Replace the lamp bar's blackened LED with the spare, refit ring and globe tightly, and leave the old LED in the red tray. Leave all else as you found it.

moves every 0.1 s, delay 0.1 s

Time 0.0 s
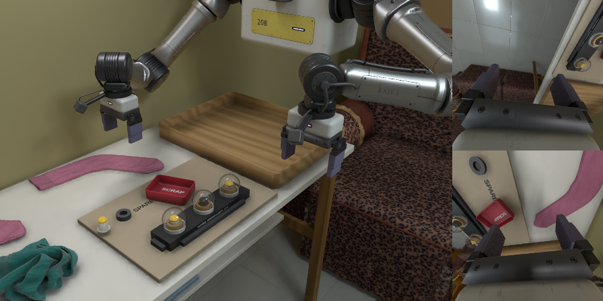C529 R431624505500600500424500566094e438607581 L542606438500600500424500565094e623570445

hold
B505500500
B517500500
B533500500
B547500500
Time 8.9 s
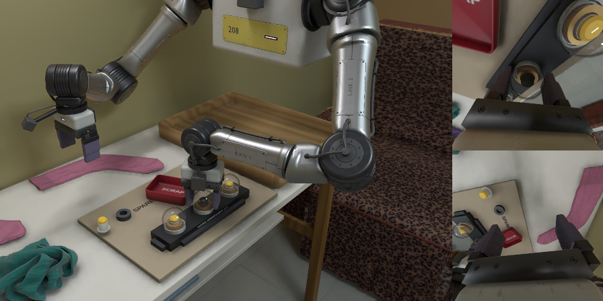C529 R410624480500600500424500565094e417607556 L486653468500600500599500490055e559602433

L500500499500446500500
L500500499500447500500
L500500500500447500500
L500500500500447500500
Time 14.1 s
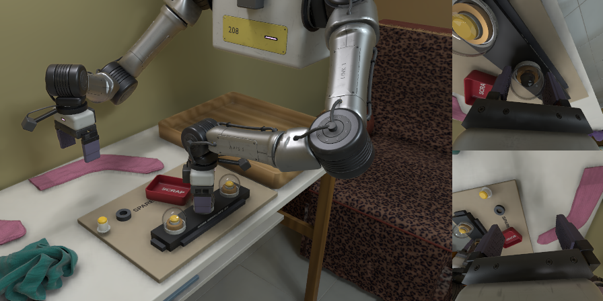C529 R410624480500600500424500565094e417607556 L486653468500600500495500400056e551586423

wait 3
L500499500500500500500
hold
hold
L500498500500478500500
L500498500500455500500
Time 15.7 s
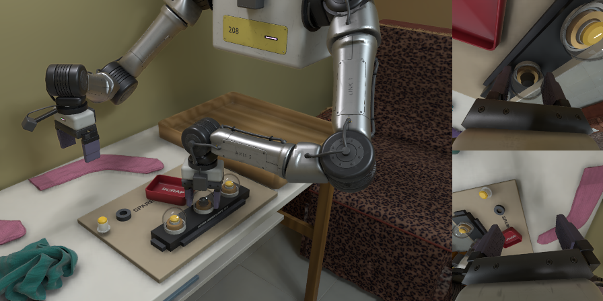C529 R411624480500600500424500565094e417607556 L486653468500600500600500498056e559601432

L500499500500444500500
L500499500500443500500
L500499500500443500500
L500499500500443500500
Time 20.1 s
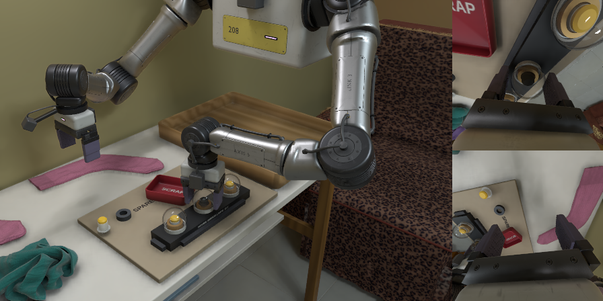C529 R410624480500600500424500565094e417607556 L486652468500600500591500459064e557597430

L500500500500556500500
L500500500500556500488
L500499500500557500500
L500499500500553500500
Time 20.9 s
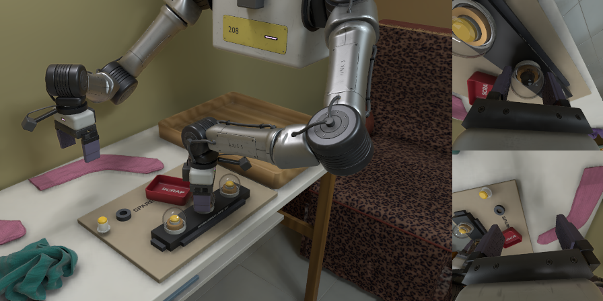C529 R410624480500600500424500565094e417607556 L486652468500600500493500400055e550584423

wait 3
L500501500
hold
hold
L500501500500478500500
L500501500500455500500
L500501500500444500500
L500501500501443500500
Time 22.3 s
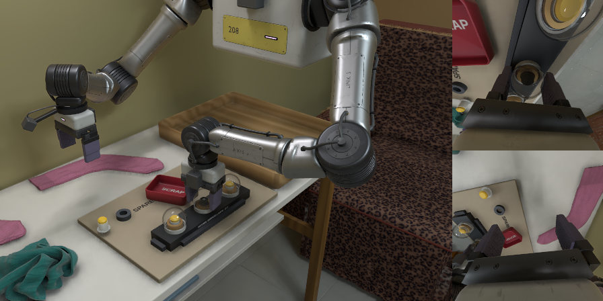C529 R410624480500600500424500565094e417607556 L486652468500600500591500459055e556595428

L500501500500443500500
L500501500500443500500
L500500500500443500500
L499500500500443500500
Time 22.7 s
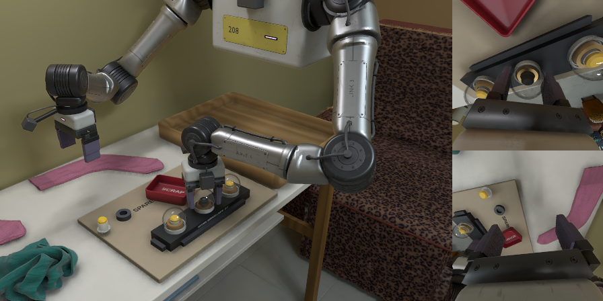C529 R410624480500600500424500565094e417607556 L486652468500600500593500537055e560603434

L499500500500443500500
L500500500500443500500
L500501500500443500500
L500500500499443500500
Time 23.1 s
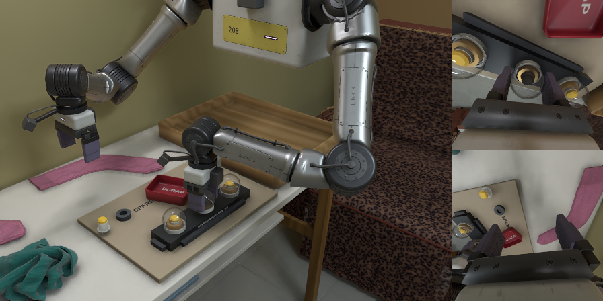C529 R410624480500600500424500565094e417607556 L486652468500600500536500593055e563611442

L500500500499444500500
L500500500500444500500
L500500500500444500500
L500500500500444500500
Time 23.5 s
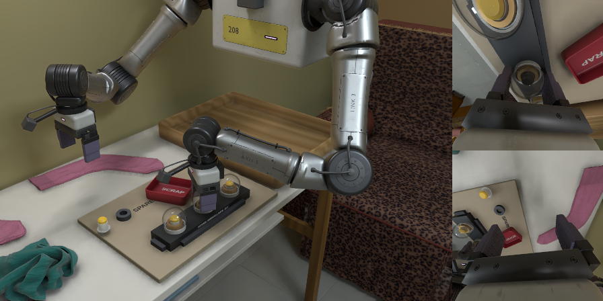C529 R410624480500600500424500565094e417607556 L486652468500600500467500594055e565620452

L500500500499444500500
L500500500499444500500
L500500500500444500500
L500500500500443500500
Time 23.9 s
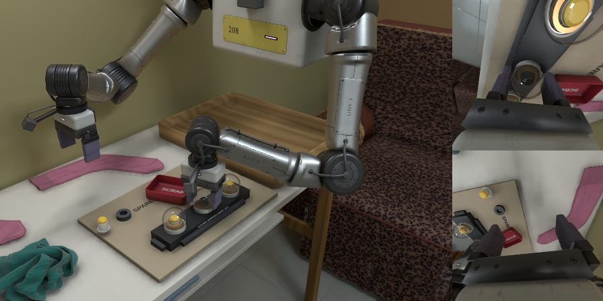C529 R410624480500600500424500565094e417607556 L486652468500600500405500532055e565627466

L500500500500444500500
L500500500499447499500e492510536
L500498500499466499500e495504515
L500497500500487500500e500499495
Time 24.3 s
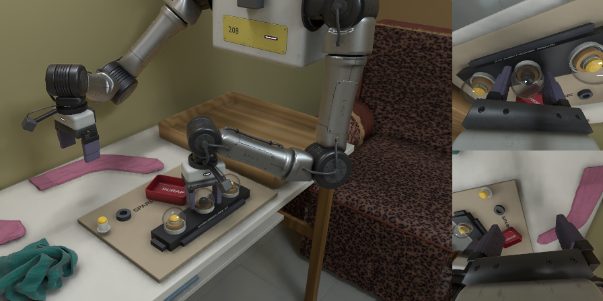C529 R410624480500600500424500565094e417607556 L486652468500600500410500457055e562633483

hold
hold
hold
hold
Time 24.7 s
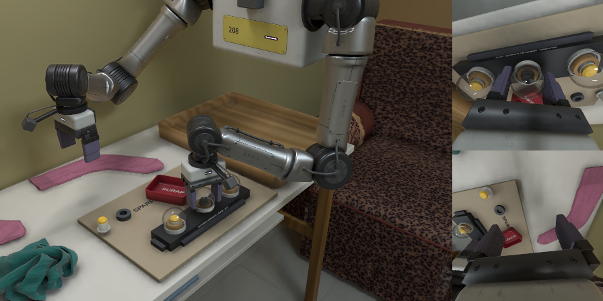C529 R410624480500600500424500565094e417607556 L486651468500600500412500453055e562633482

hold
L499494499e502494479
L499488500e503488460
L500481498e501483452
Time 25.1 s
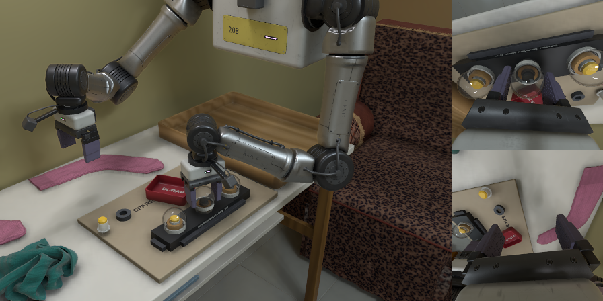C529 R410624481500600500424500565094e417607556 L486650469500600500411500454055e562632479

L497479499e496481454
L485482502500503500500e483479460
L471489503500507500500e470478467
L457495504500512500500e458474470
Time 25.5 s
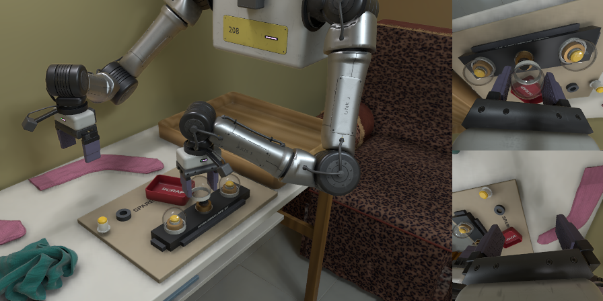C529 R411624480500600500424500565094e417607556 L482642469500600500410500456055e560624460

L448498504501516500500e451468470
L447500503501516500500e450469479
L452505503500514501500e457479494
L467519504500509501500e473493506
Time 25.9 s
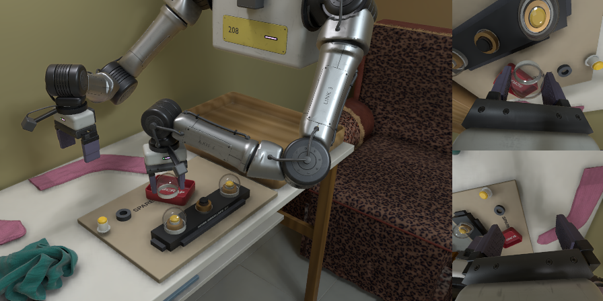C529 R410624480500600500424500565094e417607556 L462642470501600500403501475055e541612449

L482532503e488502511
L494536501
L498532500
L500524501
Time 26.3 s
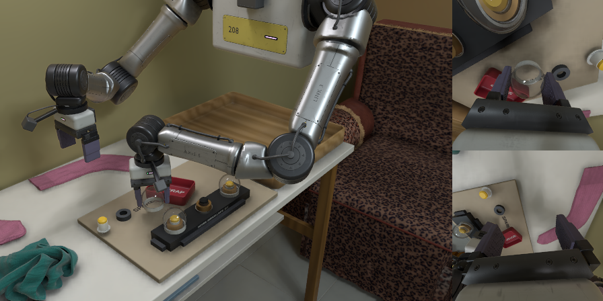C529 R411624480500600500424500565094e417607556 L454654470500600500402500481055e534611452

L500514500
L500506500
L500502500500500500511
hold
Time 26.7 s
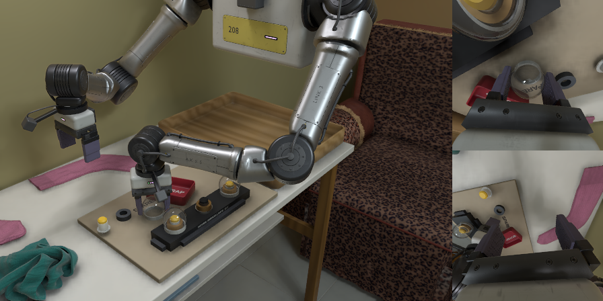C529 R410624480500600500424500565094e417607556 L454659470500600500402500481055e534613454

L501501500
hold
hold
hold
L500489500
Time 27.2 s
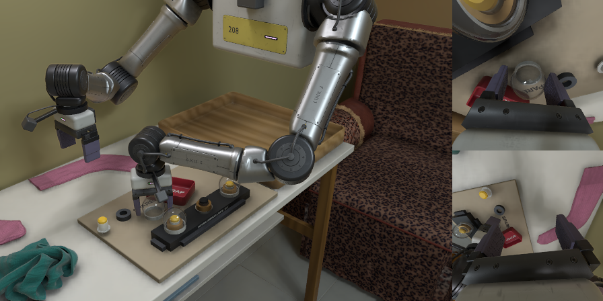C529 R410624480500600500424500565094e417607556 L454659470500600500402500481066e535613454

L500477500
L501464499
L505458499500499500485e499491488
L520466498500494500500e512496487
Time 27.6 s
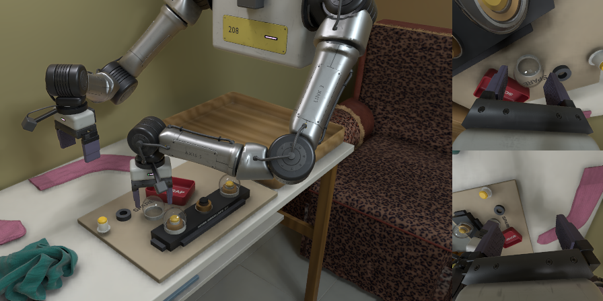C529 R410624480500600500424500565094e417607556 L455651470500600500402500481066e534612452

L536481497500487500500e528500484
L550494496500478499500e542504484
L555500496500473499500e549509490
L551503496500473499500
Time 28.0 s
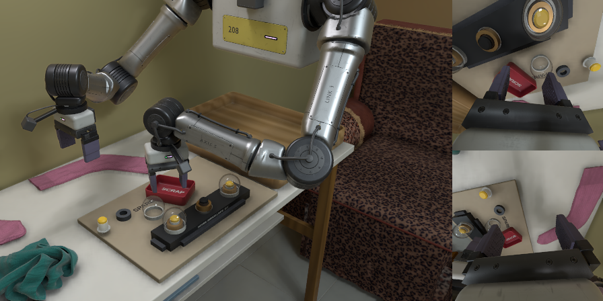C529 R410624480500600500424500565094e417607556 L468641470499600500407499464056e544611446

L543506497500477500500
L527510498500485500500
L513513499500493499500
L503509500
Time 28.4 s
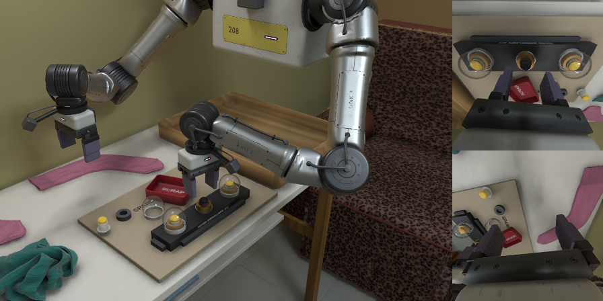C529 R411624480500600500424500565094e417607556 L485643468499600500423499436051e562616447

hold
L500501500500500500500
hold
L500501500
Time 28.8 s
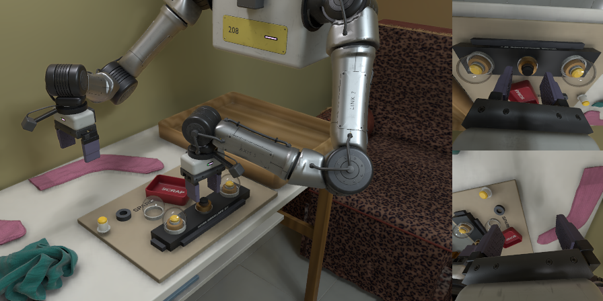C529 R410624480500600500424500565094e417607556 L486646468500600500424500435051e563616447

L499505500
L500511500
L500517500
L501519500
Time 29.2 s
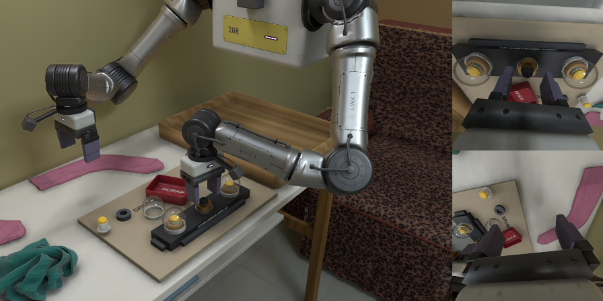C529 R410624480500600500424500565094e417607556 L486648468500600500424500435051e563617448

L500516500
L500511500
hold
hold
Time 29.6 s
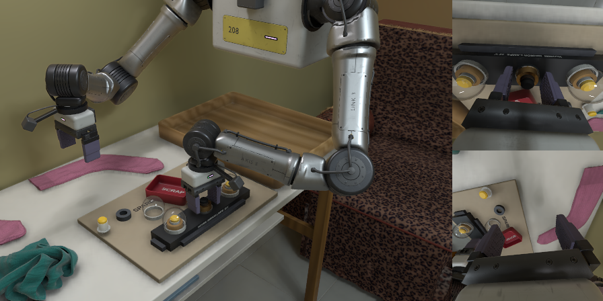C529 R410624480500600500424500565094e417607556 L486654468500600500424500435051e565618450

L500500500
L500500500500500500479
hold
hold
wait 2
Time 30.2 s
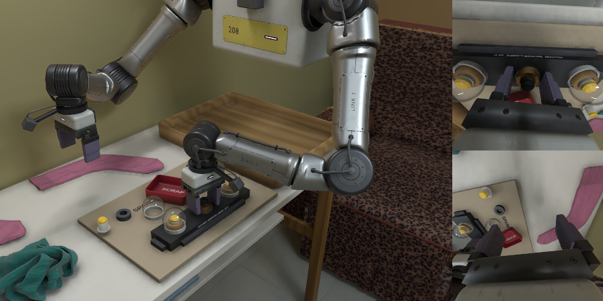C529 R410624480500600500424500565094e417607556 L486655468500600500424500435045e565618450

hold
hold
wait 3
L500499500500522500500e498490486
L500499500500545500500
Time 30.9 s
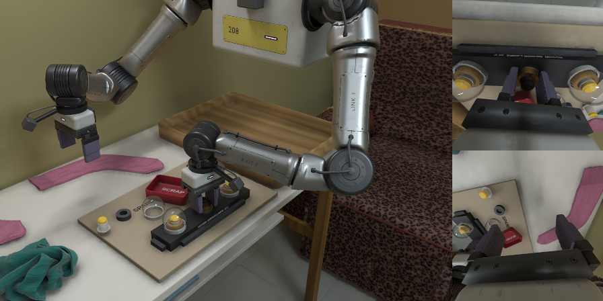C529 R410624480500600500424500565094e417607556 L486655468500600500424500435035e565618450

L500498499501556500500
L500498500501556500500
L500498500500556500500e492478478
L500498499500557500500
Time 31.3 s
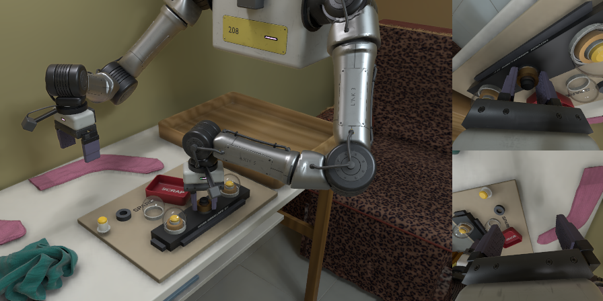C529 R410624480500600500424500565094e417607556 L486654468500600500401500490035e563611441

L500498499501557500500
L500498500501556500500
L500498500500556500500e490479484
L500498500500557500500
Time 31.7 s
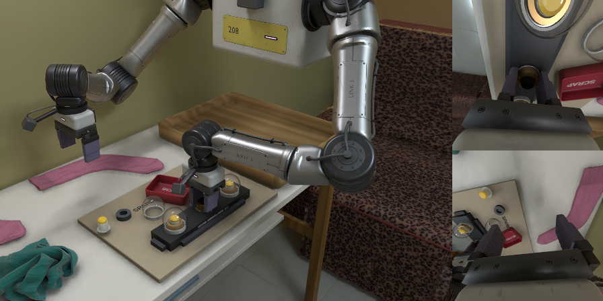C529 R410624480500600500424500565094e417607556 L486654468500600500431500572035e560602433

L500498500500557500500
L500498500500557500500
L500498499500556500500
L500498500500557500500e488478488
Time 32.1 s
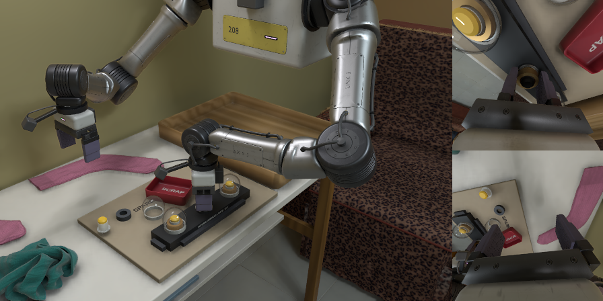C529 R410624480500600500424500565094e417607556 L486653468500600500505500600035e555594427

L500497500500556500500
L500497500500557500500
L500498500500557500500
L500498500500557500500
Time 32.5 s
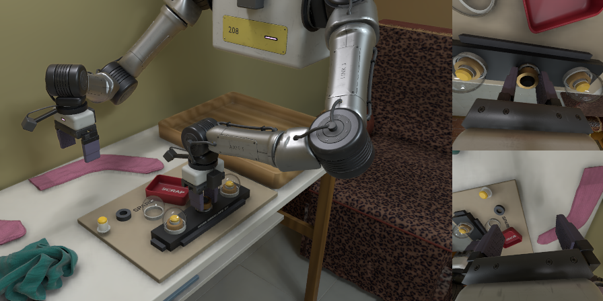C529 R410624480500600500424500565094e417607556 L486652468500600500576500565035e551586423

L499498500500557500500
L499498500500557500500e486478494
L500498499500557500500
L500498499500556500500
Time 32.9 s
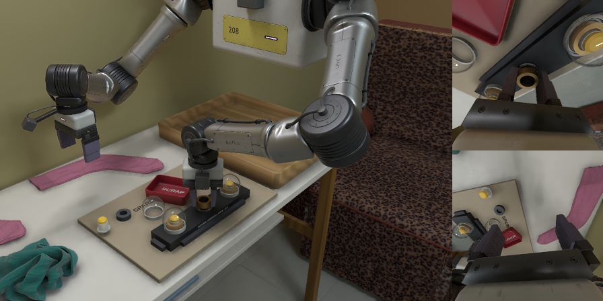C529 R411624480500600500424500565094e417607556 L486652468500600500599500490035e546578420

L500498500500556500500
L500498500500557500500
L499498500500557500500
L499498500500553500500e485478499
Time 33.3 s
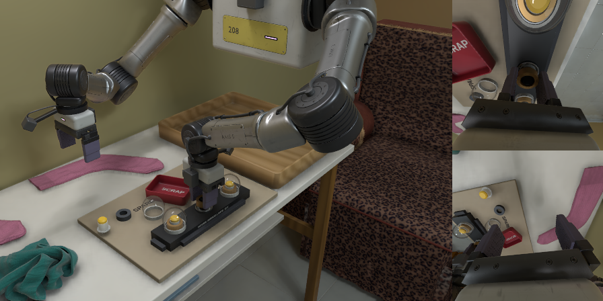C529 R410624480500600500424500565094e417607556 L486651468500600500561500421035e540569419

L500498500500534500500
hold
hold
hold
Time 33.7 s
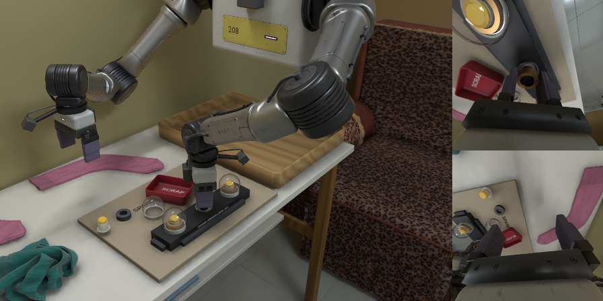C529 R410624480500600500424500565094e417607556 L486651468500600500515500401035e536564419

L500499500500477500500
L500498500500455500500
L501498500500444500500
L500498500500443500500
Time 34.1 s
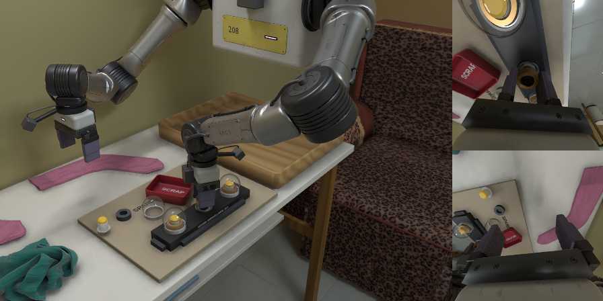C529 R410624480500600500424500565094e417607556 L486651468500600500544500410035e539567419

L500498500500442500500
L500498500500442500500
L500498500500443500500e512516503
L500498500500443500500
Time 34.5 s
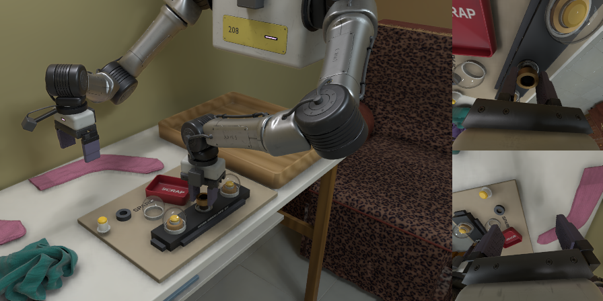C529 R410624480500600500424500565094e417607556 L486650468500600500596500471035e545575420

L500498500500443500500
L501499500500443500500
L500499500500443500500
L500498500500442500500e509517506
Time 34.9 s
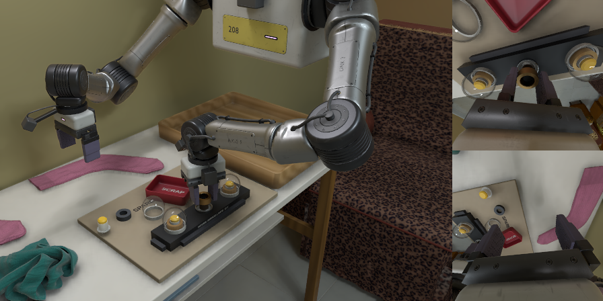C529 R410624480500600500424500565094e417607557 L486649468500600500587500550035e550582422

L500498500500442500500
L500498500500443500500
L500497500500443499500
L501497500500443499500
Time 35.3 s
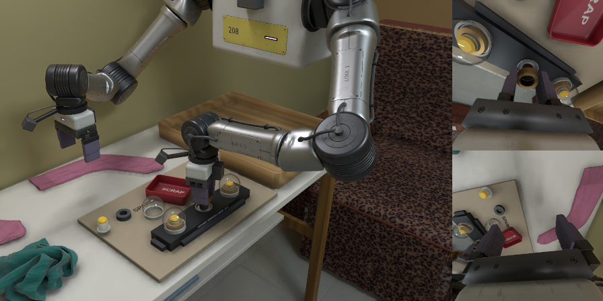C529 R410624480500600500424500565094e417607556 L486648468500600500522500598035e554590425

L500497500500443500500e509516510
L500498500500446500500
L500498500500465500500
hold
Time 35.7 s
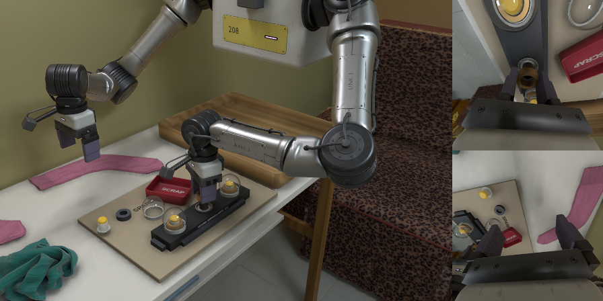C529 R411624480500600500424500565094e417607556 L486647468500600500445500584035e558597429

hold
hold
L500494501500500500500
L500488504
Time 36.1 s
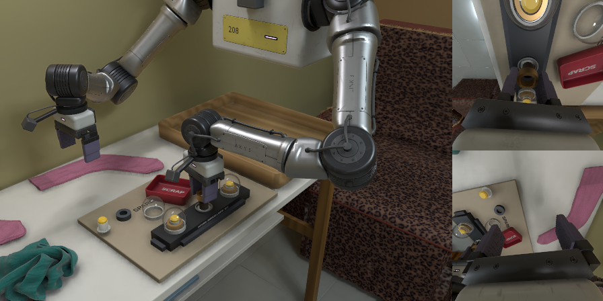C529 R410624480500600500424500565094e417607556 L486647468500600500436500576035e558598430

L499487515
L498492529
L497497543
L496499550
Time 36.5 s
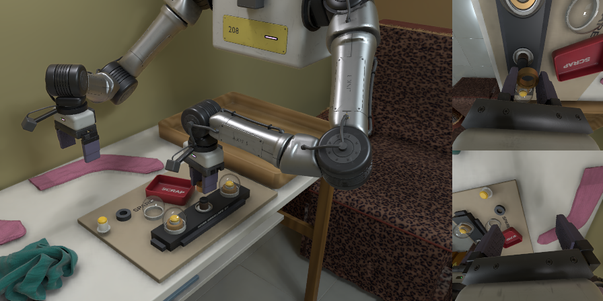C529 R411624480500600500424500565094e417607556 L486643474500600500435500576035e555599431

L496500553e471517523
L497501552e471516525
L497505547
L498511539
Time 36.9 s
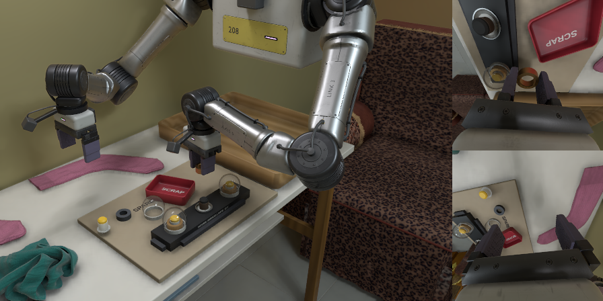C529 R410624480500600500424500565094e417607556 L484643495500600500436500576035e544606440

L499524524
L500536511
L500537502
L500531500
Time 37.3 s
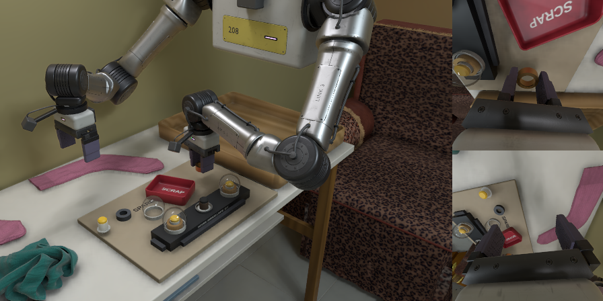C529 R410624480500600500424500565094e417607556 L483652507500600500436500576035e540612449

L500520500
L500512500
L500505500
L500501500500500500513
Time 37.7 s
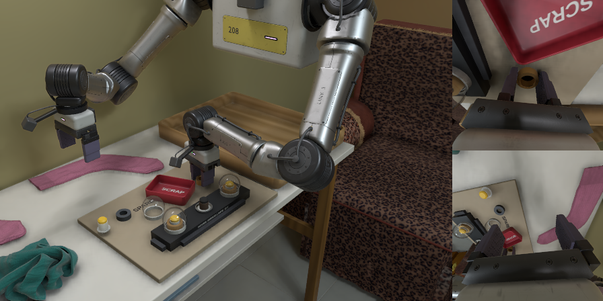C529 R410624480500600500424500565094e417607556 L483661507500600500436500576035e543614451

L500500500
hold
hold
hold
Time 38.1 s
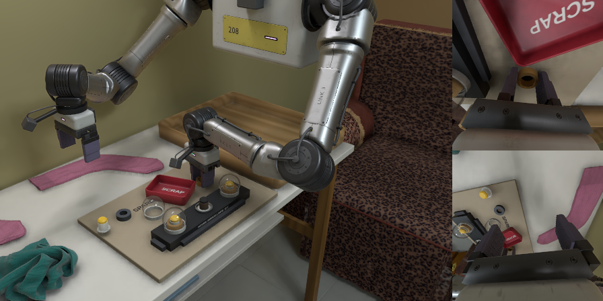C529 R410624480500600500424500565094e417607556 L483662507500600500436500576036e543614451

hold
hold
hold
L500489500e496495496
L500477500
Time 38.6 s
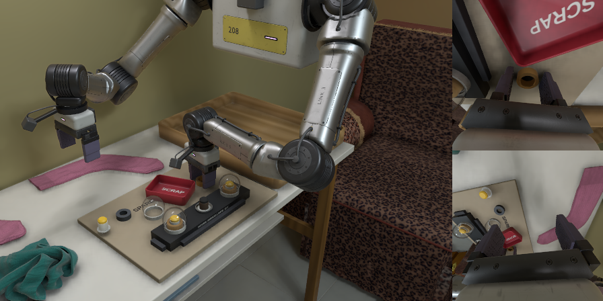C529 R410624480500600500424500565094e417607556 L483662507500600500436500576048e543614451

L499462499
L500454496500501500491
L501460485500505500500
L502475470500512500500
